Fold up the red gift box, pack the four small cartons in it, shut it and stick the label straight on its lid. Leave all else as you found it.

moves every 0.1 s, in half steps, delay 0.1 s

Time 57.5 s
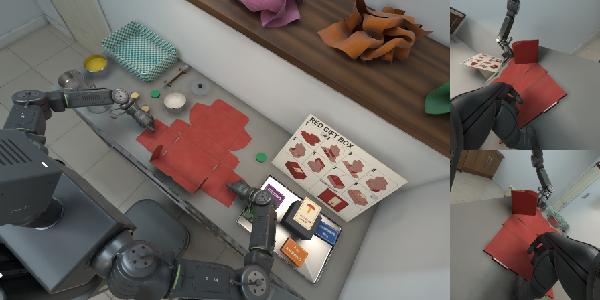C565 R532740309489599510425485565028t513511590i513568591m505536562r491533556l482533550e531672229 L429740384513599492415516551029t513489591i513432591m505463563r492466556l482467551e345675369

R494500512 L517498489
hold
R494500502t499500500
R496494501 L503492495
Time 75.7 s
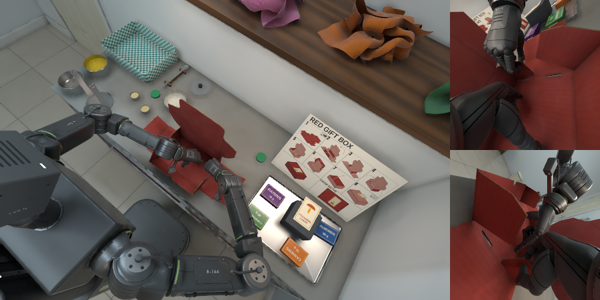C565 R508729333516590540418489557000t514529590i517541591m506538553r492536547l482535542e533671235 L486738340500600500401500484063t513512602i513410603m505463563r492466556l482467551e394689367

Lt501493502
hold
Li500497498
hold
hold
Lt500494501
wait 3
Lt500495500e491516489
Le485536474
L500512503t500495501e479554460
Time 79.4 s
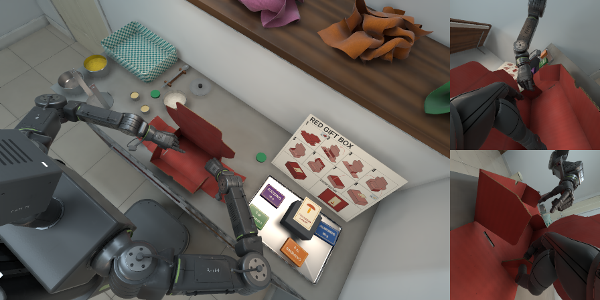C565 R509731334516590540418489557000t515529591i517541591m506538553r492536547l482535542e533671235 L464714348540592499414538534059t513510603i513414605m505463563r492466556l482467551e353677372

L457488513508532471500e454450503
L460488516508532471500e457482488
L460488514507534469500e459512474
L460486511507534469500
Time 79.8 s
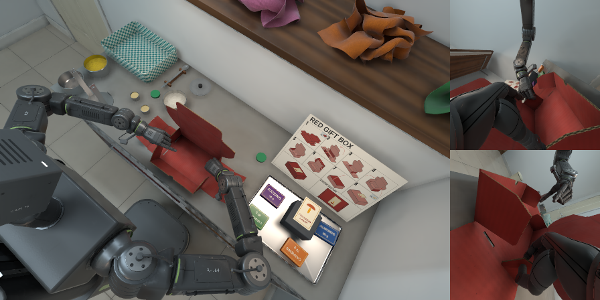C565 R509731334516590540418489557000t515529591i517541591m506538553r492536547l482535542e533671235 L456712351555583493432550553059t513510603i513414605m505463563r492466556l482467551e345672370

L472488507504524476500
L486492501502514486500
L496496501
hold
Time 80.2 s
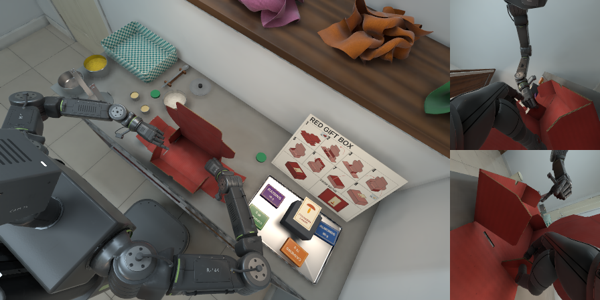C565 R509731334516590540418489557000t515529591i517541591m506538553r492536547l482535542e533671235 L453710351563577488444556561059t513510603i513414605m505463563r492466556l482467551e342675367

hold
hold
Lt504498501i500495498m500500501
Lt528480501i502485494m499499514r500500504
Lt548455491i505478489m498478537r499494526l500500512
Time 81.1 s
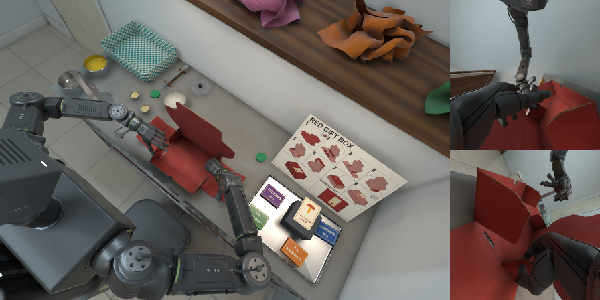C565 R509731334516590540418489557000t515529591i517541591m506538553r492536547l482535542e533671235 L453710351563577487444556561032t567435575i520387590m503395602r486415602l473438588e342675367

Lm501488491l496477488
Lt494496498i501497496m500497496r500492493l501493494
Lt495497499i500499499r500495495l502496496
L488516497508500494500m500499498l501496496
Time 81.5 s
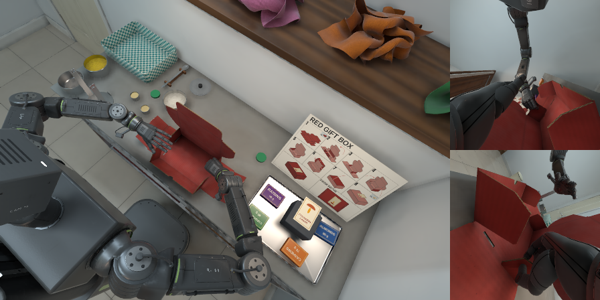C565 R509731334516590540418489557000t515529591i517541591m506538553r492536547l482535542e533671235 L453710351563577487444556561025t549415564i522383586m504372587r486381585l466400575e342675367

L466546499520500487500r500498498
L456574502526500482500t499499499
L461590502523500484500i500500499
L482582509509500493500
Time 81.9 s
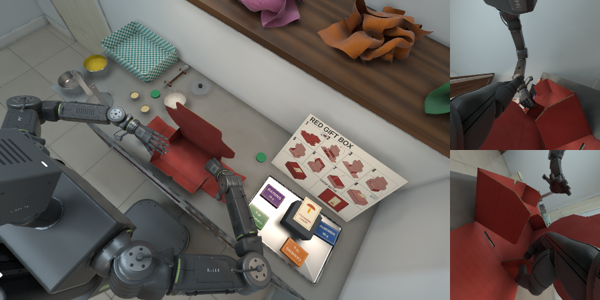C565 R509731334516590540418489557000t515529591i517541591m506538553r492536547l482535542e533671235 L449718352568573495448553567023t547413563i522382585m504371585r485378582l466397571e337679362

L505562519497500502500
L518540526484500512500
L522526528475500520500i501495494e544508524
L520518525467500526500
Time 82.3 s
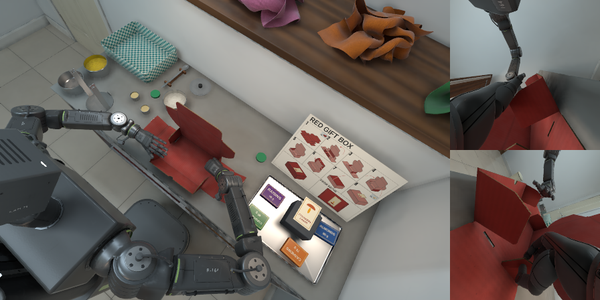C565 R509731334516590540418489557000t515529591i517541591m506538553r492536547l482535542e533671235 L449728355567574493447554565022t547413562i522385587m504371585r485378582l466397571e341684361

L517516525464500528500
L517518522462500530500
L516520520462500530500t500501501
L515524519462500530500
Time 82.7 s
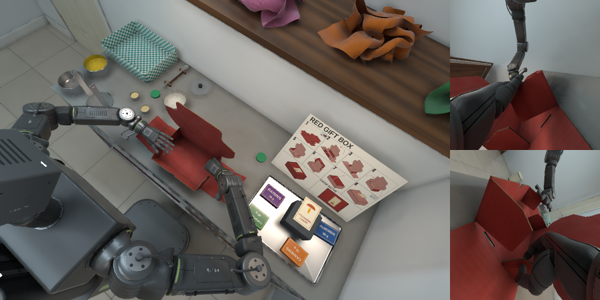C565 R509731334516590540418489557000t515529591i517541591m506538553r492536547l482535542e533671235 L451731359555580476438558553023t547412562i522382584m504371585r485378582l466397571e349685365

L514526517462500530500
L511530514467498526500t499501502
L506534508476500518500
L502532503489500511500
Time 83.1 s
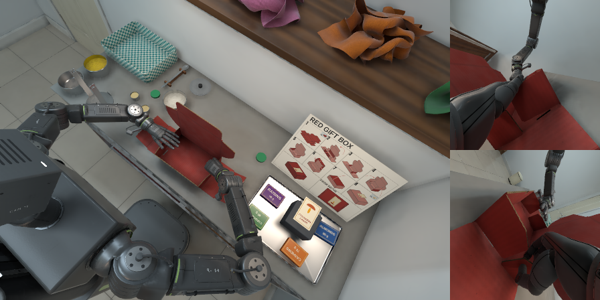C565 R509731334516590540418489557000t515529591i517541591m506538553r492536547l482535542e533671235 L453736361541581457428557540023t546412561i522382584m504371585r485378582l466397571e357687367

L500522500497500505500t499501502
Lt500501503
Ll498502503
hold
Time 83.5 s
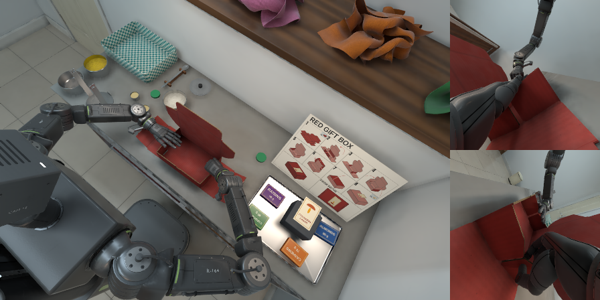C565 R509731334516590541418489557000t515529591i517541591m506538553r492536547l482535542e533671235 L454737362539581456427557539022t543411562i522382584m504371585r485378582l468395568e358688367

Lt504503503l498504505
Rt502508497i502492494 Lt502502502l498504505
Rt501503499i501497498 Lt503502502i500500499l497504505
Rt500499500i500501500 Lt503503503l497505505
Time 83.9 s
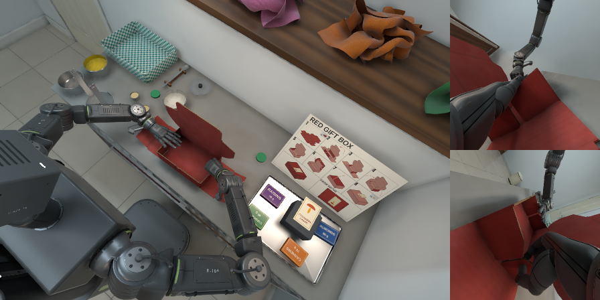C565 R509731334516590541418489557000t515529591i517541591m506538553r492536547l482535542e533671235 L454737362540581457428557540022t544411562i522382585m504371585r485378582l467394568e358688367

R503502500t500498500 Lt504503503l497506507
R501500502t500497500i499502500 Li500497496l498507507
Rt500497500i499502501 Lt504503502l498505506
Rt500494500i499508501m500499502r500499501l500500501 Lt504503503l498506506
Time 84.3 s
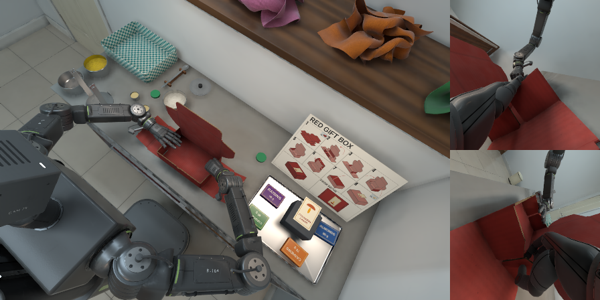C565 R509731334516590540418489557001t515527591i516543591m506538552r492536547l482535542e533671236 L454737362540581457428557540022t544412563i522383585m504371585r485378582l467397571e358688367

Rt499490500i498515500m500499505r500498503l500499503 Lt505503502
Rt499487501i498519500m500499506r500499505l501498505 Lt506504502
Rt498485502i497519500r500499504l500499503
Rt499490501i498512500m500498506
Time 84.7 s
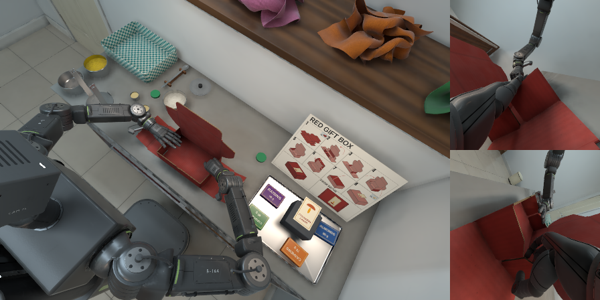C565 R509730334516590541418489557027t513511592i514564592m506537556r492534551l482533546e533671235 L454737362540581457428557540023t545412562i522382585m504371585r485378582l467398573e358688367

Rt498496499m499498507r500501503l500500501 Lt506504502l498503503
Rt499501498m499499508r500501503 Lt504503502
Rt500502499r500500503 Lt505503502
R501500502m500502507l500500501 Lt505504503l498502503
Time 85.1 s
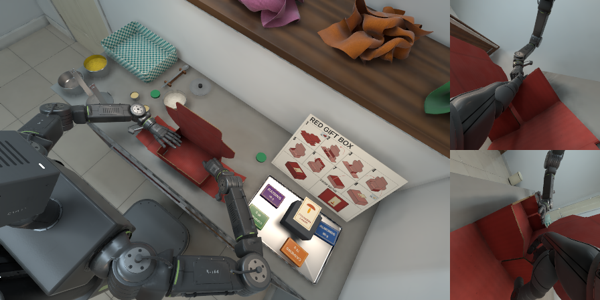C565 R509730334516590541418489557028t512510591i513568591m505534560r492534555l482533547e533671235 L454737362540581457428557539023t547413562i522382585m504371585r485378582l466398573e358688367

R503470500m500502507l500500501
R509438495m500503507r500500501l500500501
R533422474m500503504l501500502 Lt504503503l498503503
R557428446500500503500m500501498 Lt502503503l498504505
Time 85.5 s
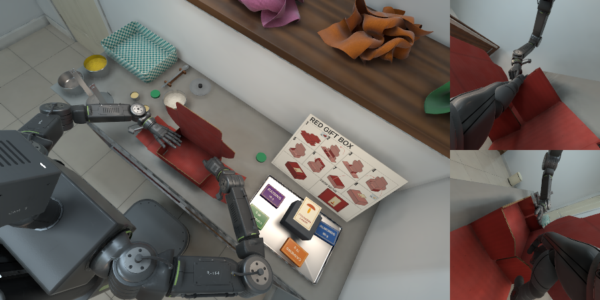C565 R511722333516590540418489557029t513511591i513568591m505537567r492534555l482533549e534667233 L454736362540581457428557540024t548413562i522382585m504371585r485378582l466395570e358687367

R576446428497500510500m500500496 Lt502502503l498505505
R582464423495500519500m500499496 Lt503503503
R574478435491502530500 Lt504503503
R560488450487504538500 Ll498504504
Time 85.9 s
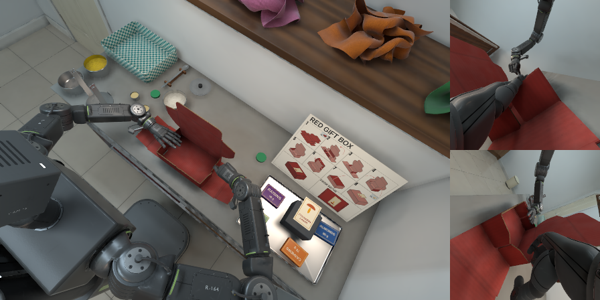C565 R523715320508592538420483558029t513511591i513568591m505537563r492534556l482533550e533662221 L454737362540581457428557540024t547413562i522382584m504371585r485378582l467397572e358688367

R550494461485504542500
R546496464484504545500
R544496466484504545500
R541498468486504544500
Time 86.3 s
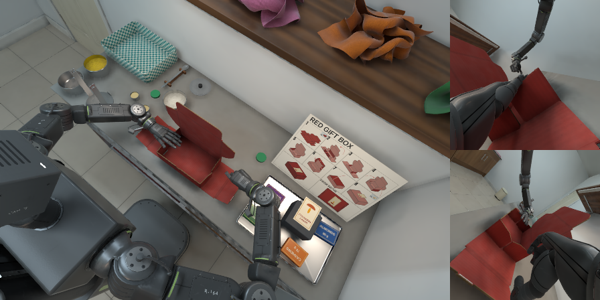C565 R531714313482594529429467562029t513511591i513568591m505537563r492534556l482533550e532662221 L454737362540581457428557540024t547413562i522382584m504371585r485378582l467397572e358688367

R530498477489502531500
Lt503503503
hold
hold
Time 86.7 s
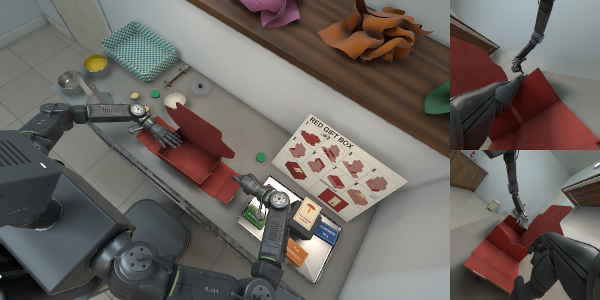C565 R534714310472593526433462564029t513511591i513568591m505537563r492534556l482533550e533664223 L454737362540581457428557539024t547413562i522382584m504371585r485378582l467397572e358688367

hold
Lt503504504i500498497
Li500500499
R500500503 Lt504504503
Li500500499l498503503
Li501497496
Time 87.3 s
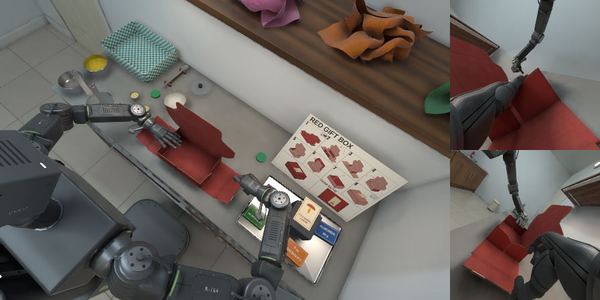C565 R534714310473593526433462564029t513511591i513568591m505537563r492534556l482533550e533664223 L454737362540581457428557539023t546413563i522383586m504371585r485378582l467397572e358688367

R498500501 Lt503503503
hold
hold
R498500501i500501501 Lt504503502i500497496
Rt501497506i500506508m500501510r500499504l500499501
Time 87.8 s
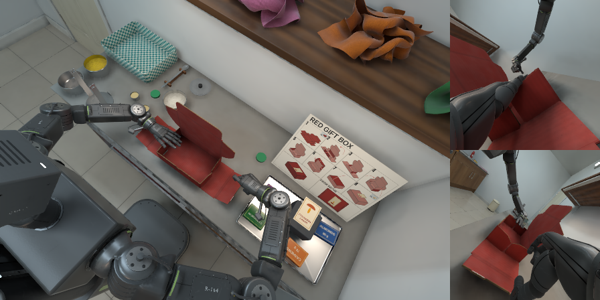C565 R534714310473593526433462564029t513511591i513568591m505537563r492534556l482533550e533664223 L454737362540581457428557539024t546413563i522382585m504371585r485378582l467397572e358688367

Rt501490512i502514513m499509527r499500519l501497511
Rt501483512i503517511m498533540r498522542l499507532 Lt504503502l497503504
Rt500483507i504513505m499550532r497545542l496535540 Lt503503502
Rt501488502i504505502m499539517r498555527l493556525
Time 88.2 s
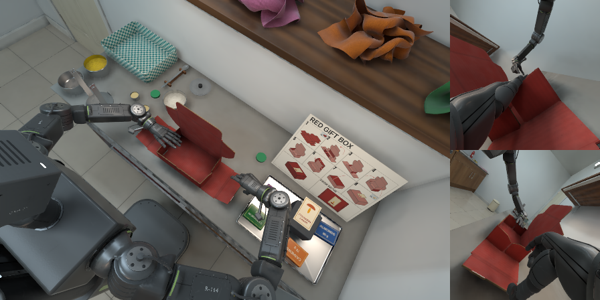C565 R534714311473593526433462564067t514495604i515586604m503563603r490549596l482538581e533664223 L454737362540581457428557540024t546413563i522382584m504371585r485378582l466395570e358687367

Rt499495500i502503500m500526503r500534508l493547507 Lt504503502
Rt499498500m500511500r500516499l498524495
Rr500507499l500509496 Lt505503502l498506506
Rt499499500r500506499
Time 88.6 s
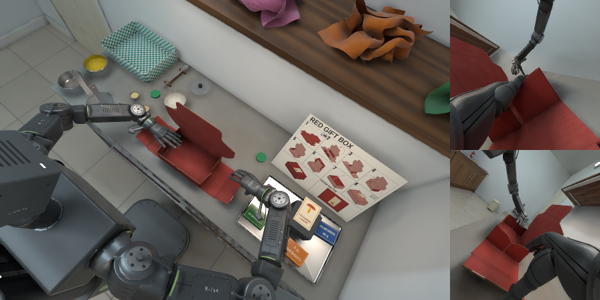C565 R534714311473593526433462564081t513490604i517589604m503589606r489586603l476585587e533664223 L454736362540581457428557540024t547413563i522382584m504371585r485378582l466396571e358687367

R496522501t499505501i500494501m500494500r500496499l500496502e501502504
R491560505501500502500t500509501i500488501m500488499r500489499l500492504e498520514 Lt503502502l498503503
R482590509502498503500t500512501r500489500e494538525
R471600518504496505500i500496500m500496500r500496500l500499501e491550535 Lt502502502
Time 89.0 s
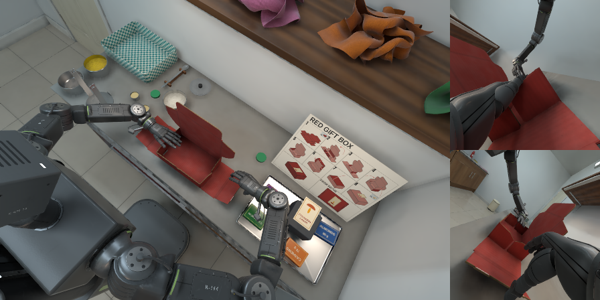C565 R532724311471592527433461563067t513498604i517577605m503579605r489579602l476579590e532667225 L454737362540581457428557540024t547413562i522382584m504371585r485378582l466397572e358688367

R452578530505492503500t500503501i500501500r500498500l501498501 Lt502503502i500500499
R430542544506488505500t500504501i500495500m500497500 Ll499503503
R427504547509486508500t500493498i500498500m500498500 Lt502503503
R441476538511488514500t500503500i500497500r500497500l500497501 Lt502502503i500497496
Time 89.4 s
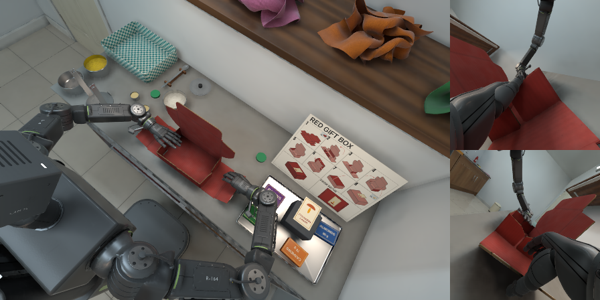C565 R522730318466590528431456557065t513499605i517575606m503577605r489577602l477578591e531674231 L454737362540581457428557539023t545413562i522383586m504371585r485378582l467397572e358688367

R458460528512492516500t501514501i500495501m500498500
R466448521512492516500t501514501i500495500 Lt500502504
R464440523511492514500t501515500i500494500m500496500r500497500l500498500 Lt499502504
R457434529510492513500i500496500m500496500r500497500e506490511 Lt498502504
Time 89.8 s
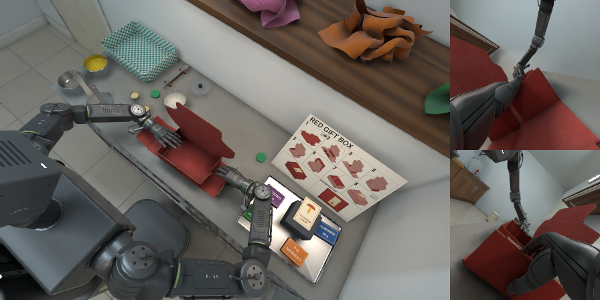C565 R516722322457584532432446550053t513506606i517569606m503575605r490574602l477575591e531674232 L454737362540581457428557540023t543412563i522382585m504371585r485378582l467397571e358688367

R447436536507490509500t500506500i500500499m500498500r500496500l500497500 Lt498501503
R439444542503488508500t500494498i500507499m500502500r500504500l500504499 Lt497501503
R433458547500488503500t500491498 Ll498503504
R430472550498490497500t500493498i500506500m500503500
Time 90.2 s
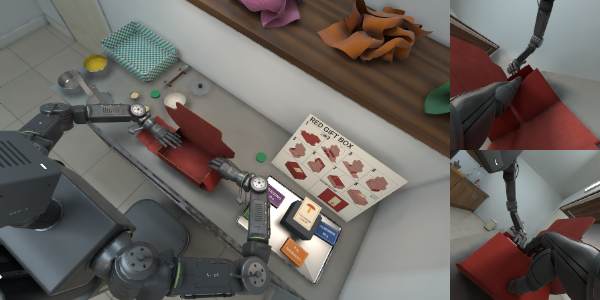C565 R508713327453582531431443546060t513501604i517574605m503575605r490575602l477577591e532673236 L454737362540581457428557540022t539412564i522382585m504371585r485378582l466396571e358688367

R453476531496496495500t500497499
R503470498498502497500t500500499 L498518497
R551466465499510498500t500501500e509468460
R581470444499514498500t500502501e507462441 Lt501501501l499506507
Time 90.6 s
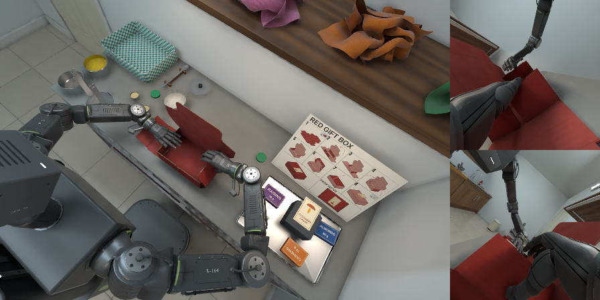C565 R506708329455584529430446546065t513499603i517576605m503576605r489577602l477578590e533671236 L454737362540581458428557540023t539412564i522382585m504371585r485378582l466395569e358688367

R592482436498516497500t500503501e504464436
R596492435498518497500t500503501e500470442 Lt501500501l499507507
R596500435496518495500 Lt501500500
R595508436496518495500
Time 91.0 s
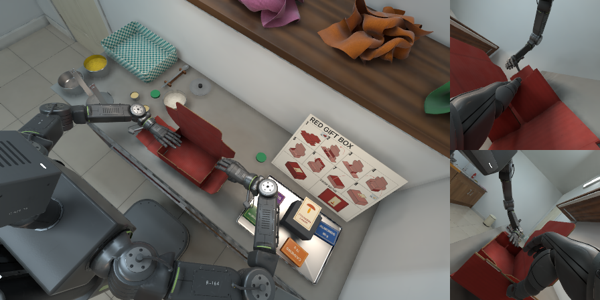C565 R524706317460586533434448555062t512501604i517576605m503576605r490577602l477578590e533665226 L454737362540581458428557540022t540411563i522382585m504371585r485378582l467398572e358688367

R592522439496516495500 Lt501501500l498504504
R586544441498512497500 Lt502501500
R566548454499508498500 Lt505502500
R537536473
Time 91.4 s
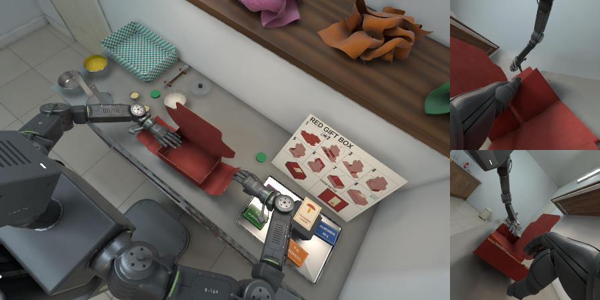C565 R538712307464586535438449560062t513502604i517576605m503576605r489577602l477578590e532665222 L454737362540581458428557540022t541411562i522382584m504371585r485378582l466397572e358688367

hold
Lt502501502
R500500500
Lt500501502
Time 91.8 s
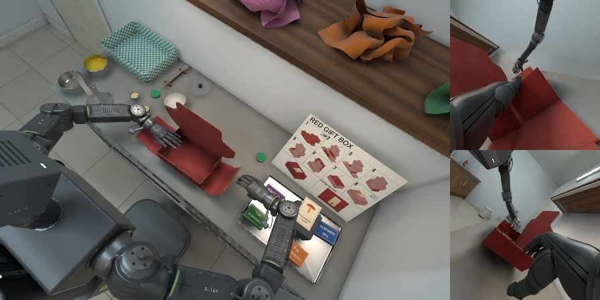C565 R539714307464586535438450560062t513502604i517576605m503576605r489577602l477578590e532666222 L454737362540581457428557540022t543411561i522382584m504371585r485378582l466397572e358688367

Lt500502502
hold
R495504504501500502500t500503500i500497500m500497500r500497500l500496501
R475526517506496508500t500505500m500499500r500495500 Lt501502503
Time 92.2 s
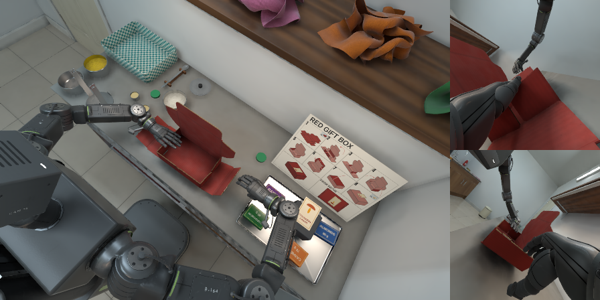C565 R539714307464586535438449560060t513503604i517575605m503575605r490576602l477576591e532666222 L454737362540581457428557540022t541411561i522381584m504371585r485378582l466397572e358688367

R451544531514494515500t501520499i500490500m500495499r500496500 Lt503502503i500500499
R423532550519488521500t500502500i500499500m500499500e494544538 Lt502502503
R407506563520484522500t501515499i500491500m500494500e492544539 Lt501502503l499504505
R399484569518480524500t500493500i500503500m500500501e490544543 Li501497496
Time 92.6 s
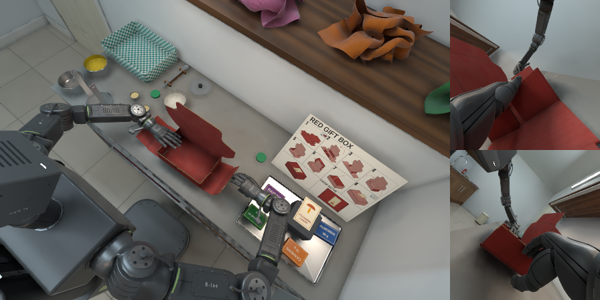C565 R528718314453579540440438551046t513512604i517570605m503573605r490573602l477574591e531672227 L454737362540581457428557540022t542411562i522383586m504371585r485378582l466397571e358688367

R399480569516480520500t500494500m500499500
R405486567512482516500
R414500559507484509500m500501500 Ll499507507
R428514551499488498500
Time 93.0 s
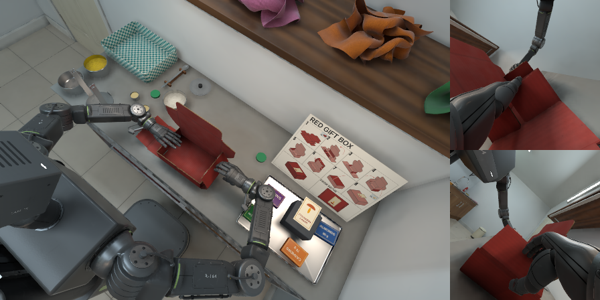C565 R512716325441570540442429540052t513507604i517571605m503571605r490573602l477574591e529679235 L454737362540581458428557540023t541412563i522382585m504371585r485378582l466396571e358688367

R445524543493490488500 Lt501501501
R462526532484494477500 Ll499504504
R474524523480498468500e512476521
R484520515476500463500 Lt501501501l498503503
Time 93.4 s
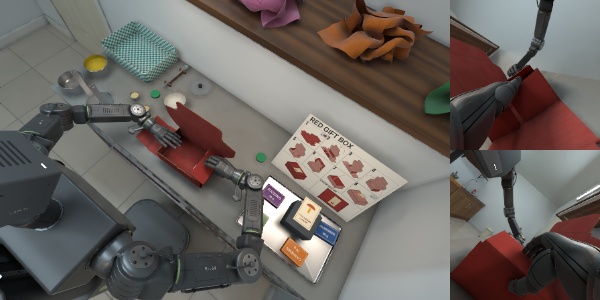C565 R504720330449580531432441543053t513506604i517572605m503572605r490573602l477574591e529680240 L454737362540581458428557540022t540411563i522382585m504371585r485378582l467398573e358688367

R489518511478500462500
R490518510476500460500 Lt502501501l498503503
R491518512476500460500 Lt502501501
R493518511475500458500t499501500
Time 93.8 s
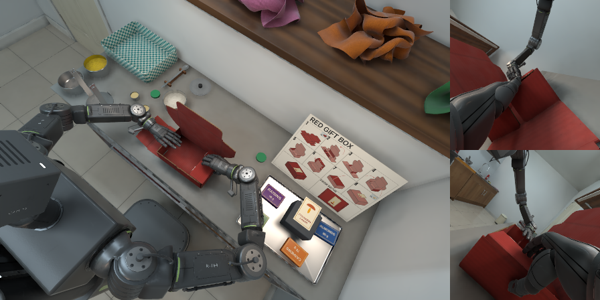C565 R503723332467592521422461548054t513506604i517572605m503573605r490573602l477574591e532674243 L454737362540581457428557540022t540411562i522382585m504371585r485378582l467397571e358688367

R493520511474500460500
R493522508474500460500t500501500e511464537
R495524506475500461500
R498516504483500472500i501499500
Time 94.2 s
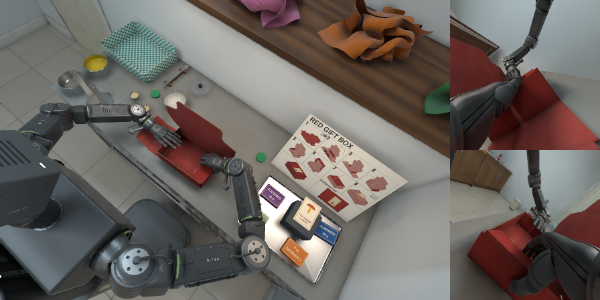C565 R503728333491599505415490552053t513507604i517572605m503573605r490573602l477574591e533669249 L454737362540581457428557540022t541411562i522382584m504371585r485378582l466397571e358688367

R500508503492500483500
hold
hold
Lt501501502i500498497
